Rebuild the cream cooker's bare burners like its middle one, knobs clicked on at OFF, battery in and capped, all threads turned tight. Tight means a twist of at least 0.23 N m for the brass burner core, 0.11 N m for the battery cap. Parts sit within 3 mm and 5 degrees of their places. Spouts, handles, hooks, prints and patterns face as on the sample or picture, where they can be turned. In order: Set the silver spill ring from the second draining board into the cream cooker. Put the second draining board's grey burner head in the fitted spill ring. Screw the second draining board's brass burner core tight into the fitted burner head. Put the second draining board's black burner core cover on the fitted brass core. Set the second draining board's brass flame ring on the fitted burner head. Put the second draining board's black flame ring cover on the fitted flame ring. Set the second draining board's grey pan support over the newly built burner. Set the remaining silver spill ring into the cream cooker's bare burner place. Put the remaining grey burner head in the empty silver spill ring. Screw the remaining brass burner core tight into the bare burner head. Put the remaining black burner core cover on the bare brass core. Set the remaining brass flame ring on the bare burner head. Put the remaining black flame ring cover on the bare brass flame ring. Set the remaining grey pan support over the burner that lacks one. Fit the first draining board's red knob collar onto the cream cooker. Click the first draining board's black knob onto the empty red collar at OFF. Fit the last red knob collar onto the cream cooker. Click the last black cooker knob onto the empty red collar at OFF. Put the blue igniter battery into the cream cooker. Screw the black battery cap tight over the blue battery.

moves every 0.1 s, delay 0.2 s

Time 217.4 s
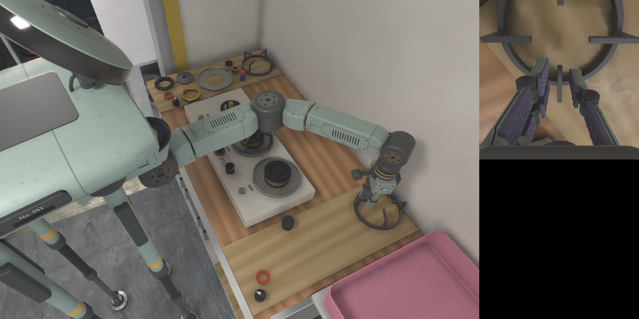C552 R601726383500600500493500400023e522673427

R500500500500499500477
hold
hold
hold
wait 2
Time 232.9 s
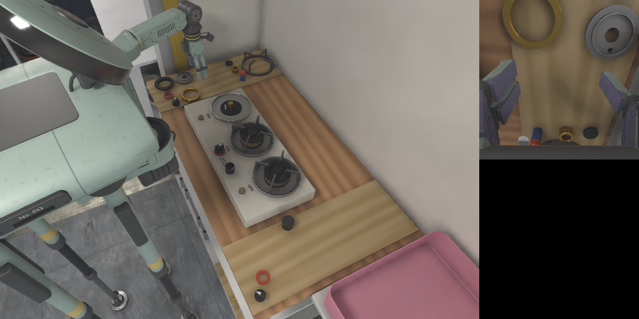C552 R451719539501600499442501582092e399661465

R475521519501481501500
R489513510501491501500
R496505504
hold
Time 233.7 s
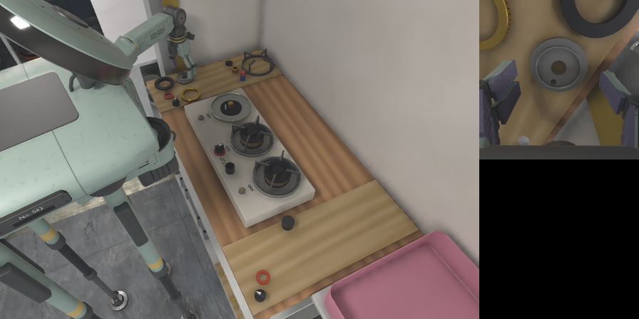C552 R438729548500600500421500561092e400666467

R500515500
R500508500
hold
hold
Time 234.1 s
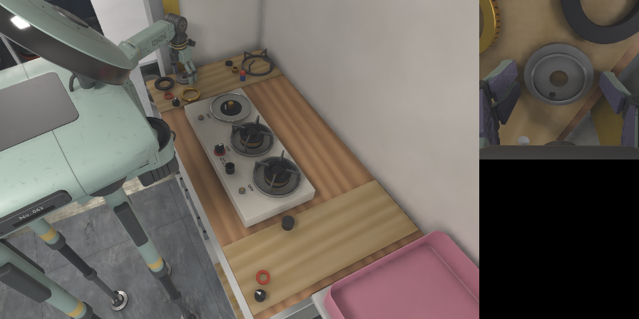C552 R439736548500600500421500561092e399669467

hold
R500500500500500500460
R500500500500500500460
R500500500500500500460
R500500500500500500460
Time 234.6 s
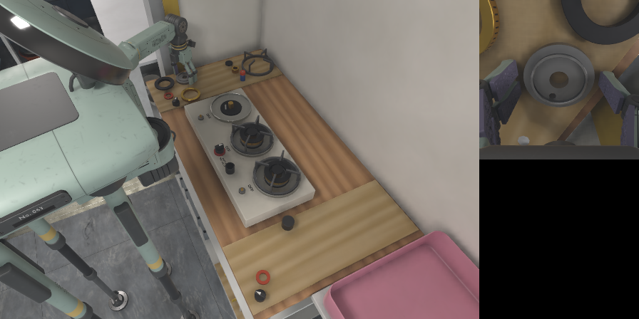C552 R439736548500600500421500561085e399670467

R500500500500500500460
R500500500500500500490
R500500500500500500490
R500500500500500500490
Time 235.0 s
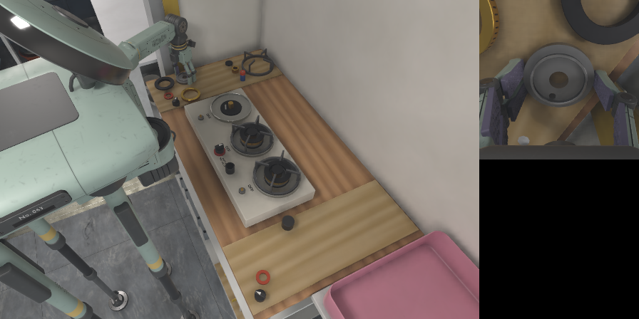C552 R439736548500600500421500561077e399670467

hold
hold
hold
hold
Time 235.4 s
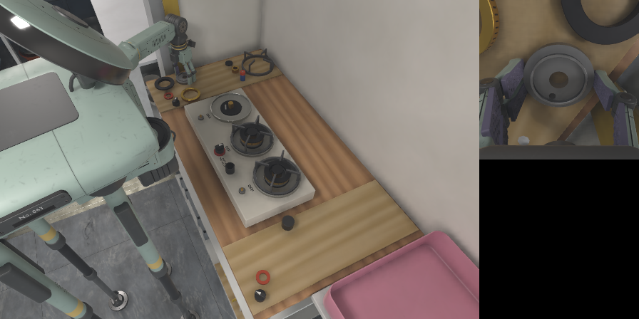C552 R439736548500600500421500561076e399670467

R501492499
R503484496500502500500
R509476489500511500500
R516474481500522500500
R521475476500532500500
R522479474500539500500
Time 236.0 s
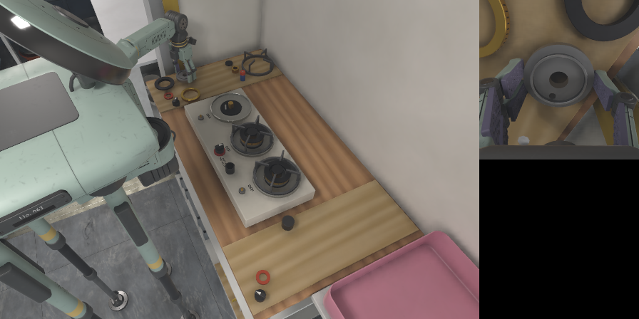C552 R442728544500600500432500573076e398665465

R523483473499542500500
R524483472499544499500
R524484472499544499500
R523485472499544500500
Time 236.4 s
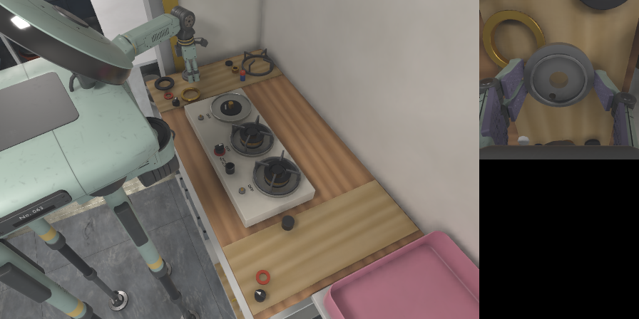C552 R452720532500600501486499599076e395661462

R524486471500544500500
R525487472500543500500
R524488472499543500500
R525489471499543500500
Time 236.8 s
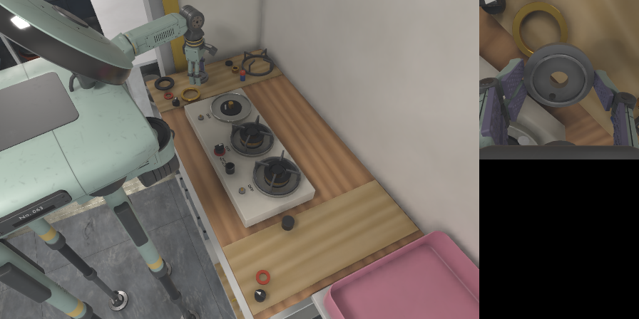C552 R461715521500600501542499591076e394659461

R525490471499543500500
R525490471500543500500
R524492471500542500500
R525493470499543500500
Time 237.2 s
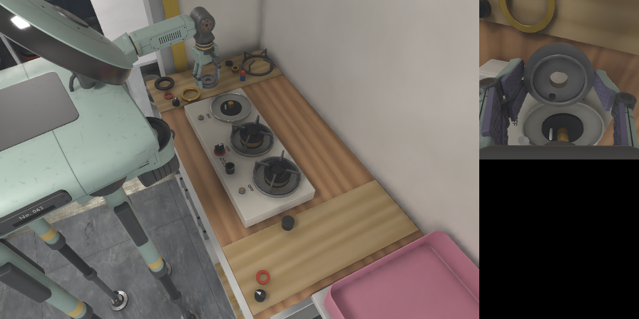C552 R472710509500600500588500547076e395659462

R525494471499543500500
R525496471499543500500
R526500470500544500500
R524505472500542500500
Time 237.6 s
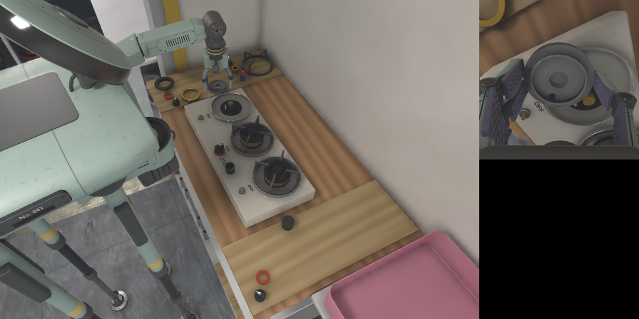C552 R482708497500600500599500485076e400661465

R517510480499534500500
R510513488499524500500
R504510495500513499500
hold
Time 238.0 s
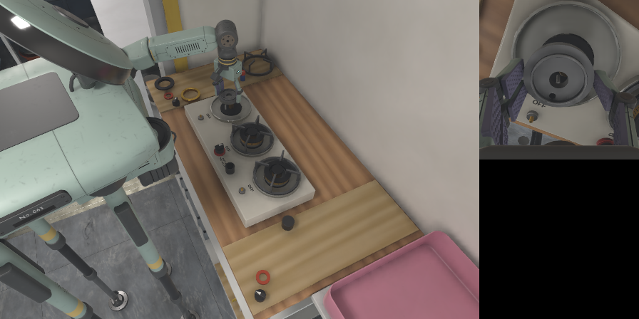C552 R491711486499600500576500435076e404666469

hold
R500498500500500500500
R500499500
R500501500
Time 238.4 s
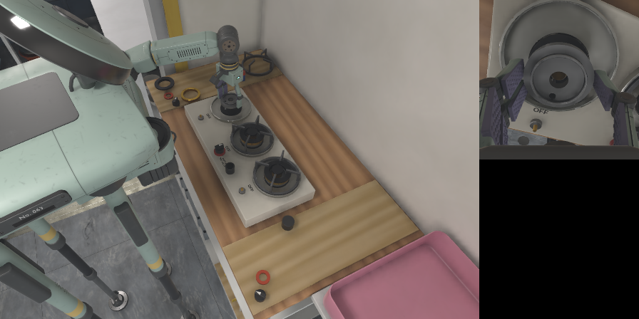C552 R492713485500600500571500429076e404667469

R499503500
R500504500
R500504500
R500504500
R500504500
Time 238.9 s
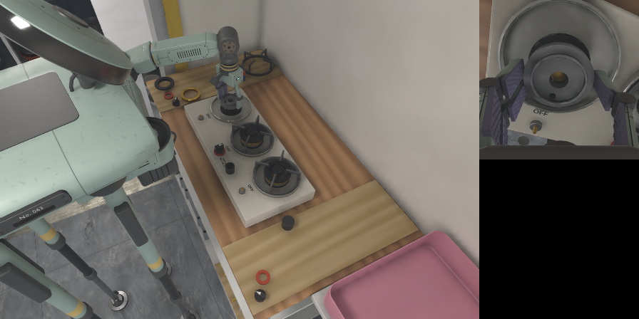C552 R492715485500600500571500429076e404668469

R500504500
R500504500
R499504499
R499503499
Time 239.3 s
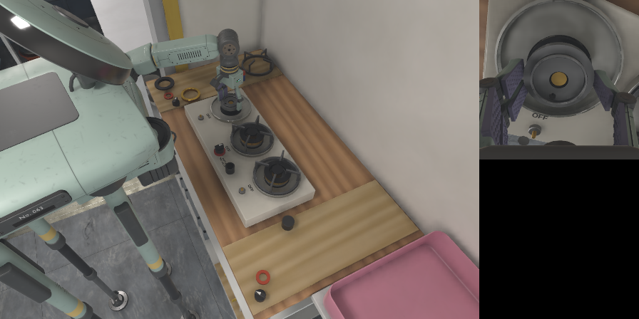C552 R492717486500600500571500429076e404669469

R500503500
R500504500
R500504500
R500504500
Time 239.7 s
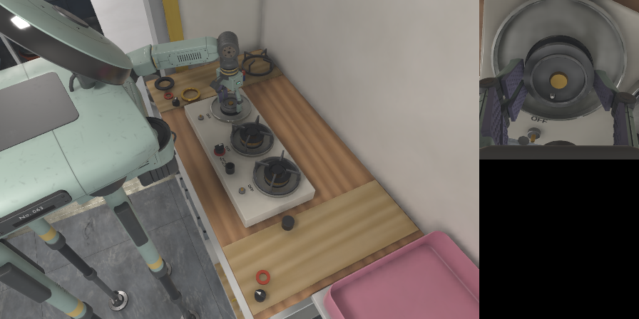C552 R492719485500600500571500429076e403670469

hold
hold
R500501500500500500522
hold
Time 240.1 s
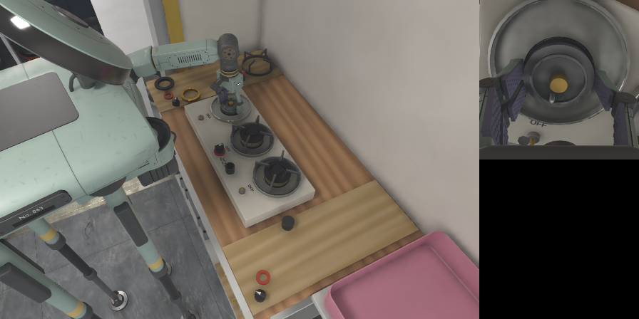C552 R492720485500600500571500429076e403670469

hold
hold
hold
hold
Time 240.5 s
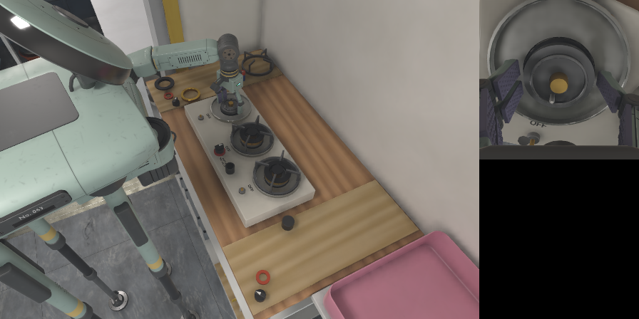C552 R492720485500600500571500429099e403670469

hold
hold
R501487500500500500460
R505474501500500500460
R521467505500500500460
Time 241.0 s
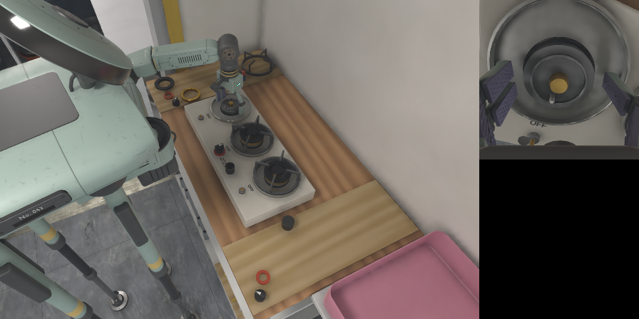C552 R492717486500600500571500429095e404670469

R540468509500500501460
R552472511500500501463
R553478511500500500500
R545483510
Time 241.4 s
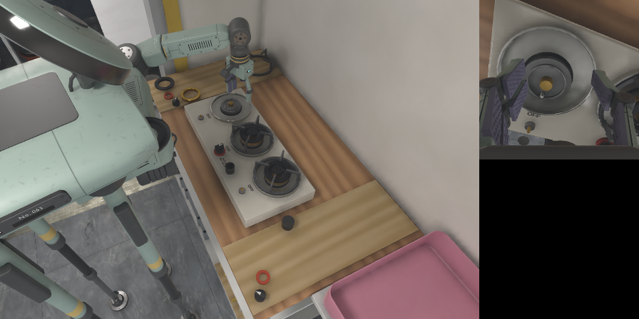C552 R509704489499600500571500429062e419662473

R534489508
R519494505
hold
R500500500
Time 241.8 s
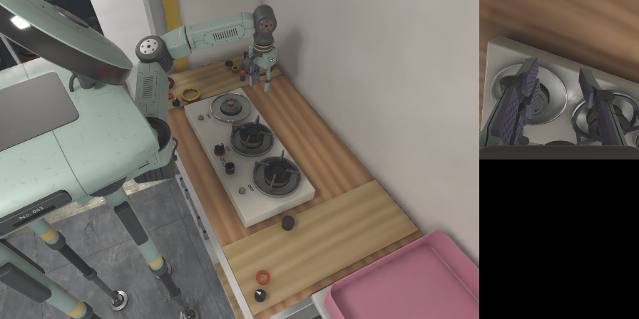C552 R521700492499600500571500429047e435658475

hold
hold
B501504502
B503510506
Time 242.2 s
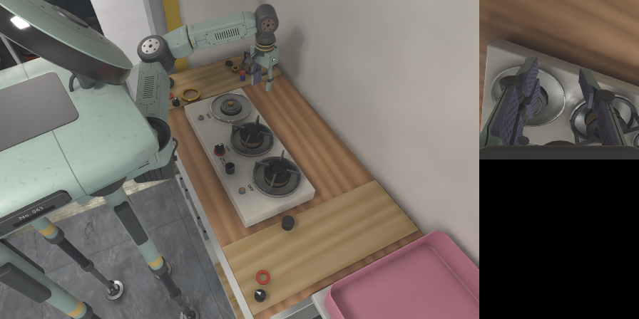C552 R521700492500600500571500429047e435658475

B505518510
B506525515
B507531518
B509535520
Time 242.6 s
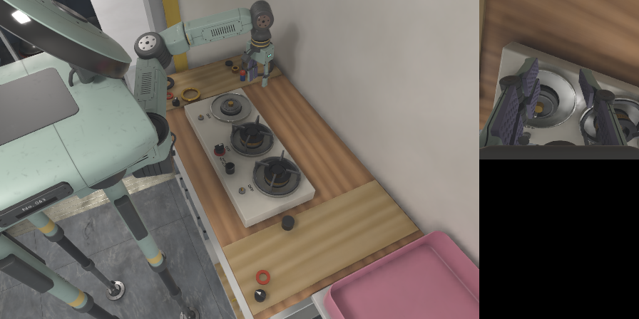C552 R515700502500600500573500431047e429658482

B510538522
B510540523
B510540523
B509538522
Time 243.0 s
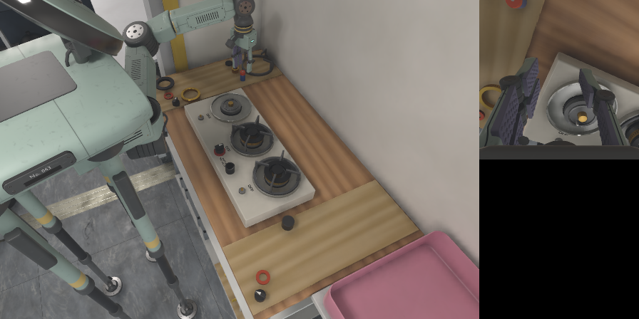C552 R499700525500600500577500436047e415659500

B508535520
B508532518
B507527516
B505520512
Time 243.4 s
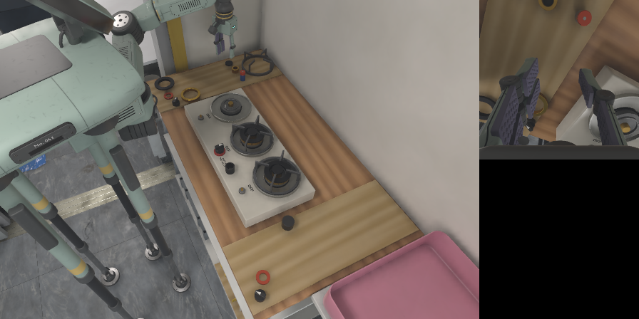C552 R481700548500600500581500442047e400659516

B503512507
B501505503
hold
hold
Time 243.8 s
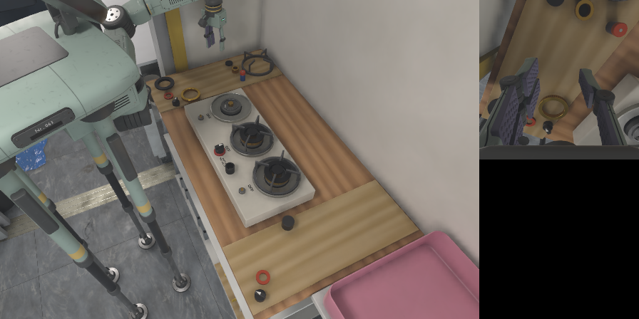C552 R476700554500600500582500443047e394659522

R500500500
hold
hold
hold
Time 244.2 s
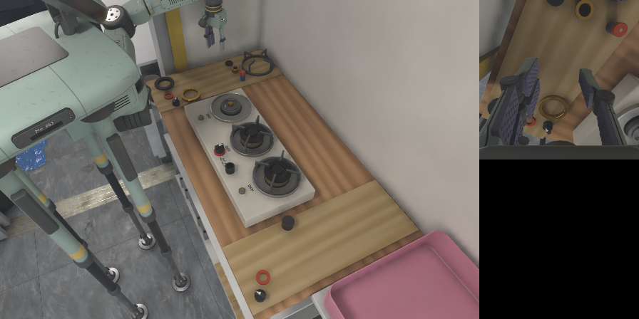C552 R476700554500600500582500443047e394659522

R504501501500491500500
R508505503500480500500
R513512505500469500500
R515516506500461500500
R517518506500456500500
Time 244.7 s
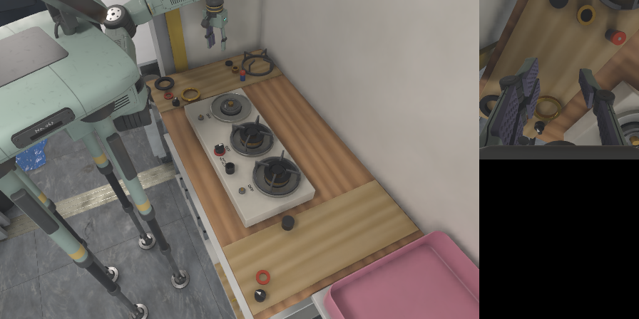C552 R478701555500600500592500461047e397658522

R516518506500456500500
R517518507501455500500
R516519507501455500500
R515519506501455499500
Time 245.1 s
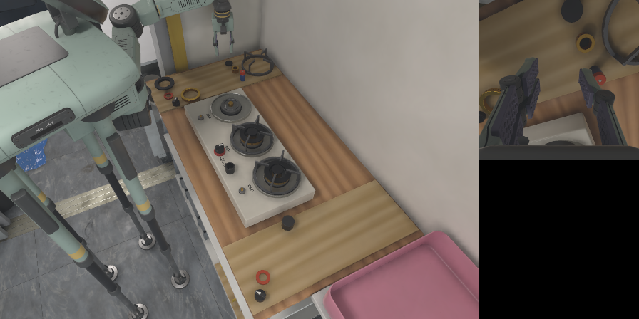C552 R485709558500600499597501523047e403659524

R515520505500455499500
R513520505500456500500
R512521505500457500500
R508519504501464500500
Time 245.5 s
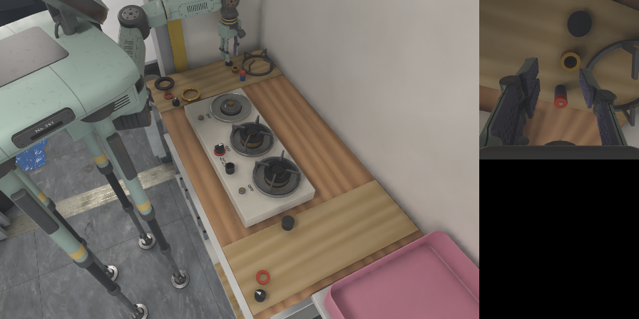C552 R492717560500600500562500578047e410661525

R505514502501475500500
R502507500500486500500
hold
hold
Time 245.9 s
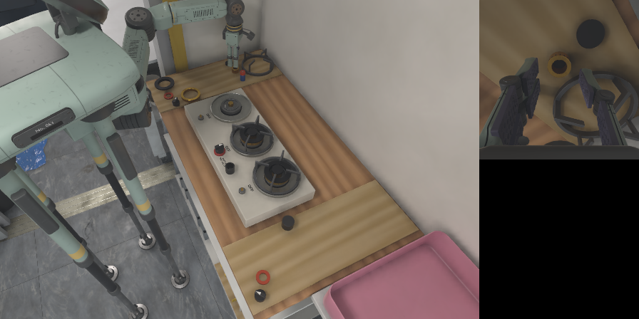C552 R495725561500600500520500598047e412662525

hold
R500509501
R500518501501501499500
R500520500
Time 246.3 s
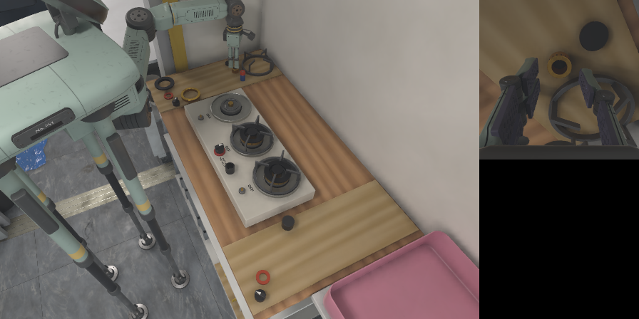C552 R495726561500600500518500598047e412663525

R500515499
R500507500
hold
R500500500
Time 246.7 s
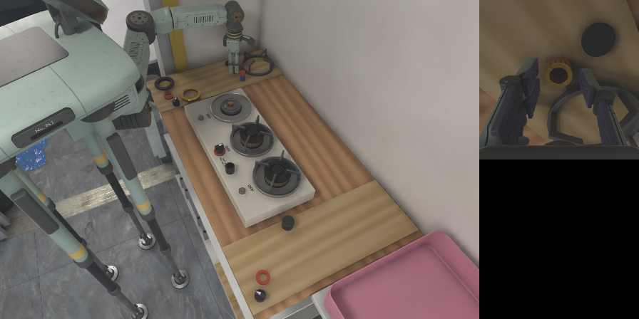C552 R495732561500600500519499598047e412666526

hold
R500500500500500500460
R500500500500500500460
R500500500500500500460
R500500500500500500460
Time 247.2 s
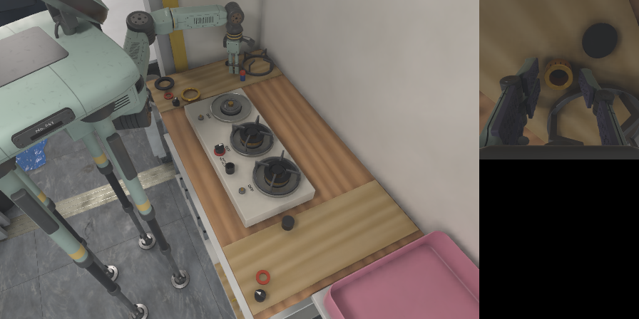C552 R495733561501600501519499598038e412666526

hold
hold
hold
hold
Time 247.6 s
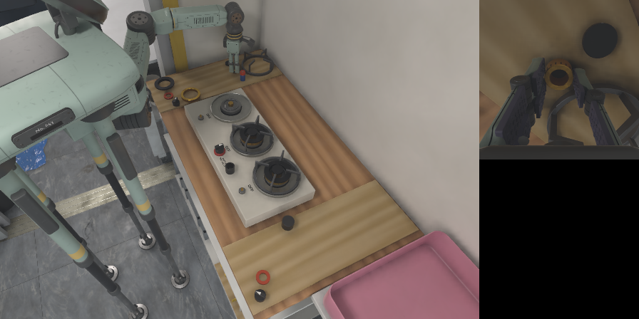C552 R495733561500600501519499598032e412666526

hold
hold
R500487499
R499474496500499500500
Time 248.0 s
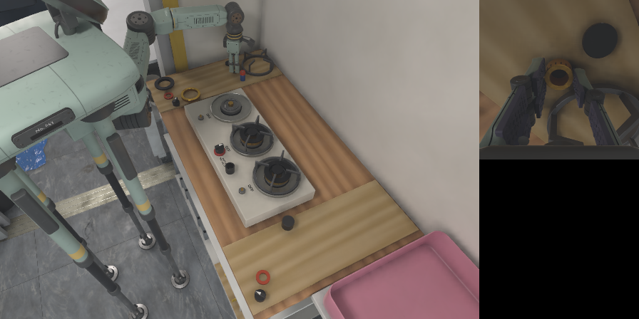C552 R495733561500600501519499598031e412666526

R499461484500490500500
R498457471499478500500
R498461458499467501500
R498469449499459501500e487479492
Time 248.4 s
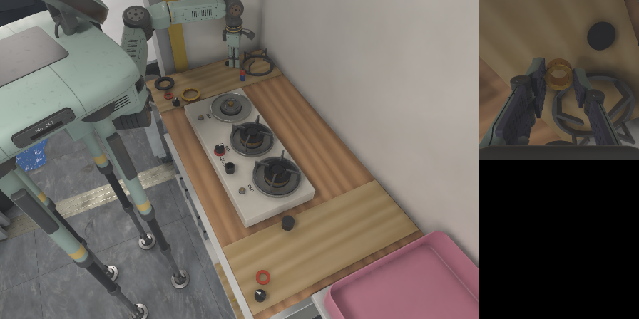C552 R495718555501600501504499600031e409658524

R498477444499456500500e487490495
R497483442499455500500e489496497
R497487441499455500500e493500499
R497491441499456500500e496496498
